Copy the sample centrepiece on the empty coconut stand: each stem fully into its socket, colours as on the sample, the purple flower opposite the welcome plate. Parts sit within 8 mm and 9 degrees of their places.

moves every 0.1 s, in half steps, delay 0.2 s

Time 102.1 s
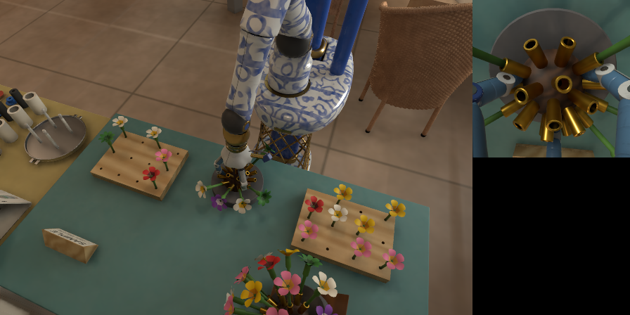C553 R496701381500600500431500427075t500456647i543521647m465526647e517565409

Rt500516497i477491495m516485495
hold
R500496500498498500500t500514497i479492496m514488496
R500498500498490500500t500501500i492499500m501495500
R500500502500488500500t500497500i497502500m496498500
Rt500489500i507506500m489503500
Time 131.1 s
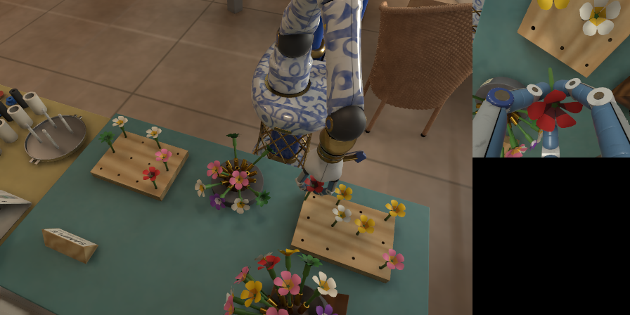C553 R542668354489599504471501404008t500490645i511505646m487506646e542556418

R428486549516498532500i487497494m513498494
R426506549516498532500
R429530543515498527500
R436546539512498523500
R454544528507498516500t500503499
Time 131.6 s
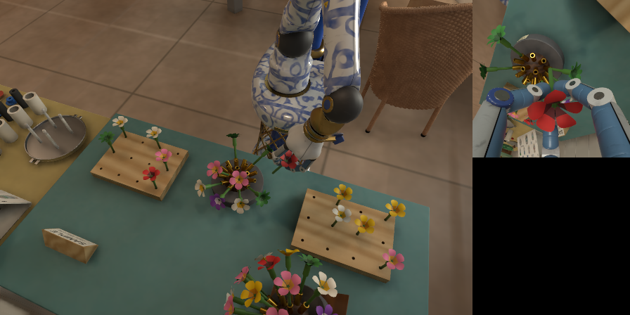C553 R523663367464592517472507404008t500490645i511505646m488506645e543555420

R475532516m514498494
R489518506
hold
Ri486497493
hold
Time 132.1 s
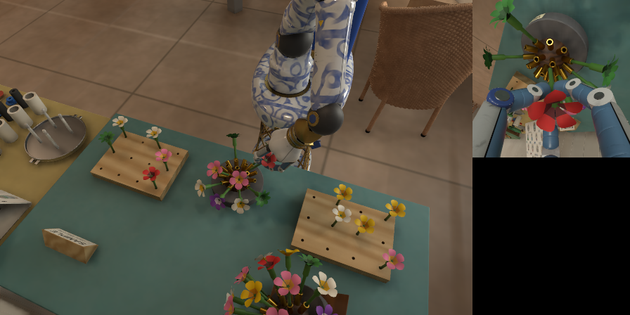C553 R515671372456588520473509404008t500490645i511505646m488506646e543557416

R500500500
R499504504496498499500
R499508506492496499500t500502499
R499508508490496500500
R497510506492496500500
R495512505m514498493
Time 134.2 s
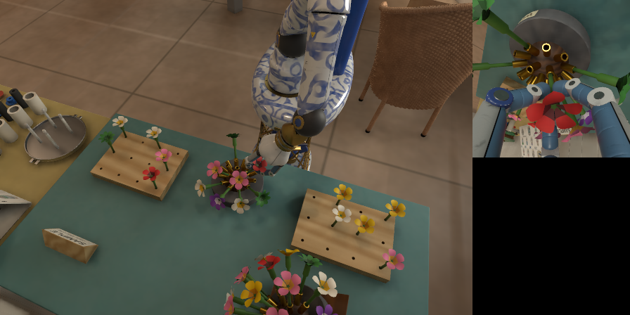C553 R509682375456589512476501403007t500490645i511504645m487505645e543558414

R506506491t500499500i500501500m500501500
R505506493t500498500i501501500m499501500
Rt500498500i502501500m499501500
Rt500497500i502502500m499501500
Rt500494500i506504500m496504500
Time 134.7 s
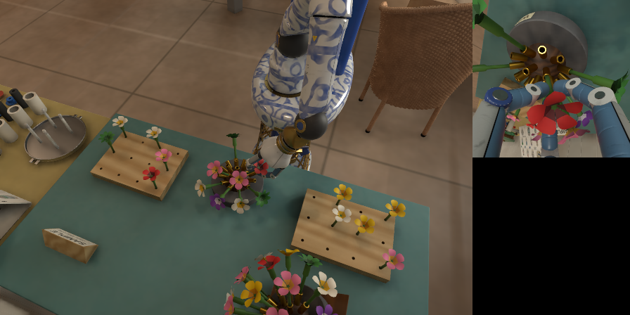C553 R510683374456589513476502403012t500488645i512505646m485506645e543560412

Rt500487501i511507500m489509500
Rt500482502i515510501m485511501
Rt500482501i515510501m486510501
Rm492505501
Rt500494500
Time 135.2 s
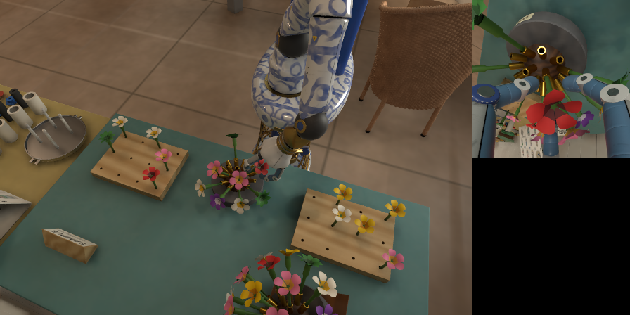C553 R510683374456589512476502403047t500469647i526515646m471516646e543559412

hold
hold
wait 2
R507484497t500497500i502501500m498501500
R517464495
R532440492t500498500
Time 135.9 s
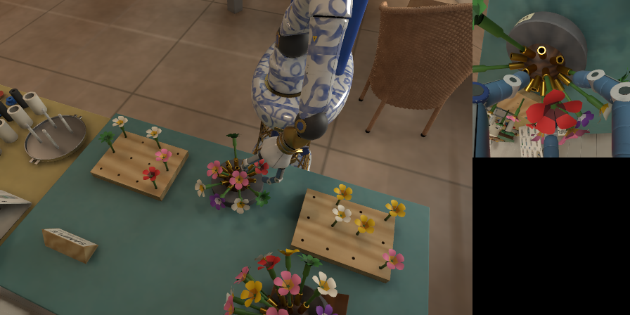C553 R510682374456589513476502403057t500464647i532518646m468518647e543559413

R545422488500500498500m499501500
R562420485501500496500
R575430482499498494500
R586444476500498490500
R595456473500498488500
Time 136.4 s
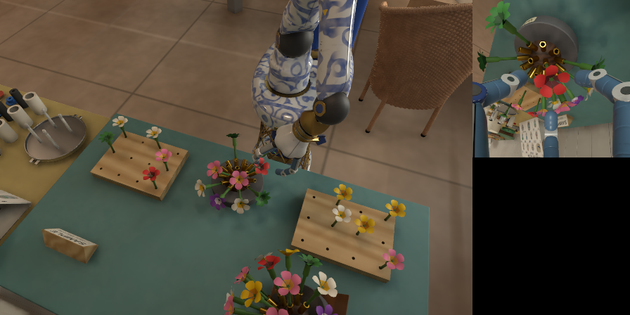C553 R522665370458590512476501403062t500461647i534519646m466519647e545553425

R599470472499498485500
R601480472497498485500
R601488472497498483500
R603496473497496483500
R603504473497496483500
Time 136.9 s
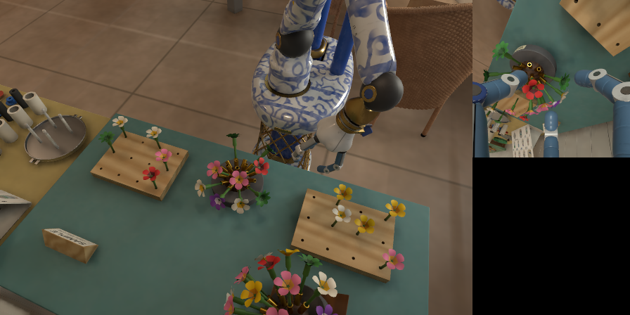C553 R548656363468594509479502402062t500461647i534519646m466519647e549554424

R603508473495496483500
R603516473496496481500
R601522472496496481500
R599530472495496483500
R595538471495496483500
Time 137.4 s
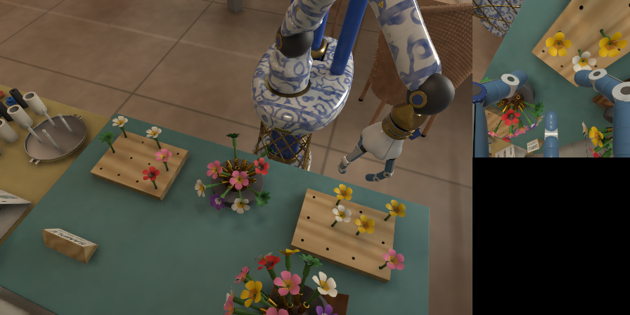C553 R576658356482598505482502402062t500461647i534519646m466519647e555559416

R592548475495496483500
R584558475495496483500
R569568481495498485500
R554574486496498489500
R532562490
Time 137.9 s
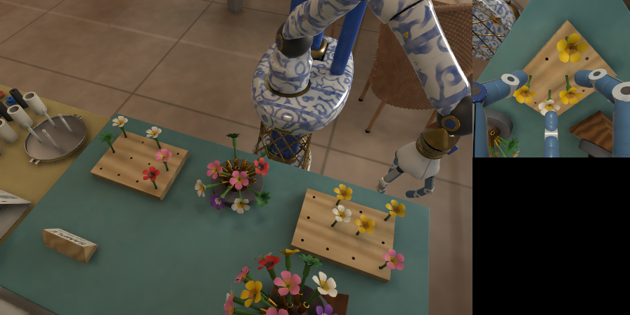C553 R601670349496600502486501401062t500461647i534519646m466520647e563568406

R513542496499500496500
R502522498
hold
hold
hold
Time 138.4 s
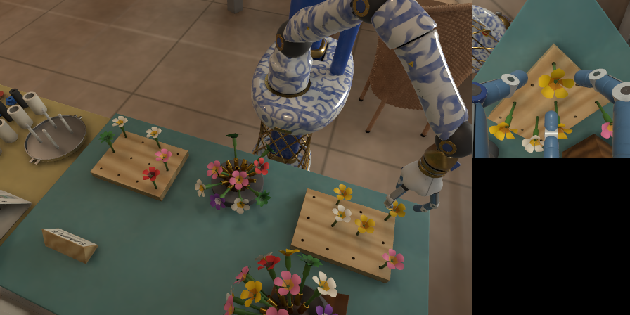C553 R607682347500600501486501401062t500461647i534519646m466520647e566574402

R494504497
R493510493
R493516493
R495520495
R496530497
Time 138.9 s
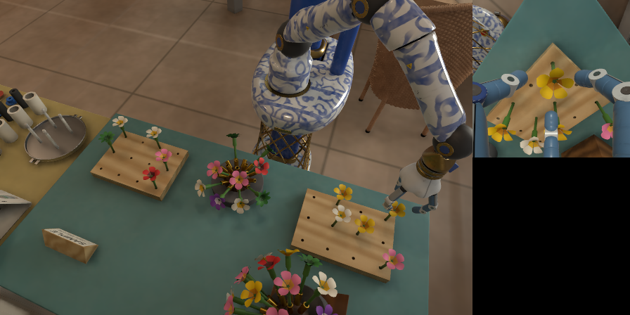C553 R606683346500600500486500401062t500461647i534519646m466520647e566575401

R498538498t500503500i498499500m502499500
R500538500t500508500i493496500m507496500
R500530500t500512500i490494500m510494500
R500522500t500512500i490494500m510494500
R500516500t500512500i490494500m511494500
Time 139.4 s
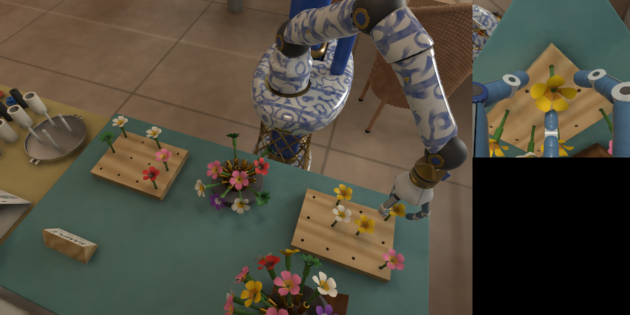C553 R605692345500600501486501401053t500466647i530517647m470517647e568579397

R500510500t500512500i489494500m511494500
R500506502t500512500i489494500m511494500
R500504502t500501499i498499499m502498499
Rt500505498i493496497m507496497
Rt500503500i496498500m504498500
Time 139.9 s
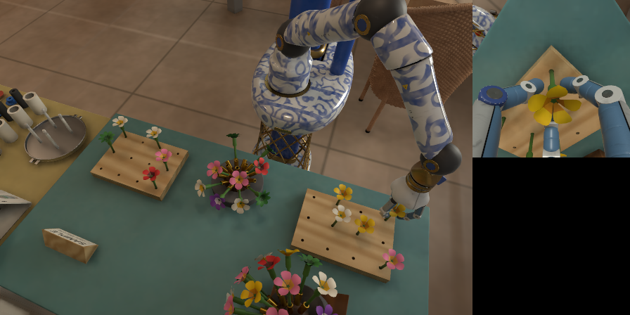C553 R605695346500600500486500401017t500485647i515508647m485509647e568580396

Rt500503500i497498499m503498499
Rt500504498i493496497m506496497
Rt500508496i488494493m512493493
Ri489494494m511494494
Rm510496495
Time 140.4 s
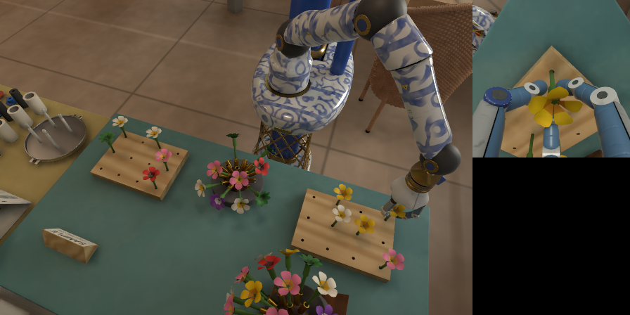C553 R605696346500600500486500401011t500487645i512507646m488506645e568580396

Rt500504498
hold
hold
R500486500
R500470500
R500446502
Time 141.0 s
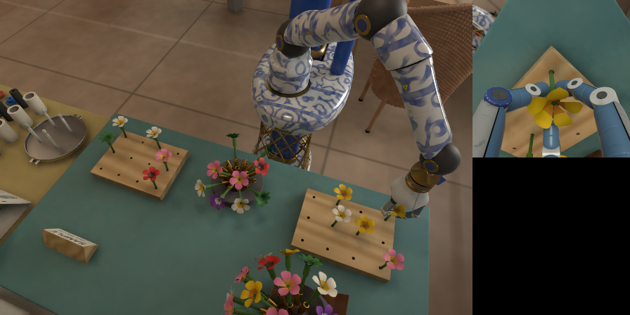C553 R605695345500600500486500401009t500489645i512506645m489506645e568580397

R495424503
R483410505503500507500i489496494
R468408508506498513500m510497495
R451422511510498522500
R436438514513498527500i490496495
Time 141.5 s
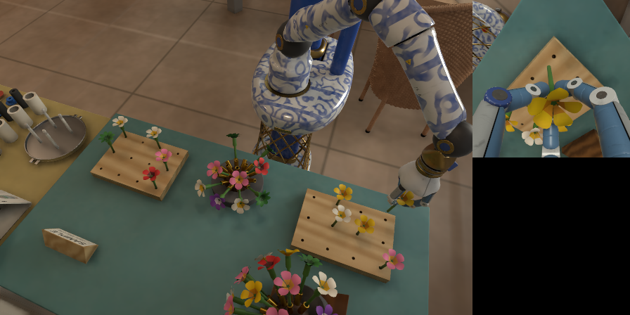C553 R602675347496600501487501401009t500489645i512506645m489506645e564571404

R428458515514498531500
R423476518516498534500
R421490518516498534500
R419500517516498536500
R417508519516498536500
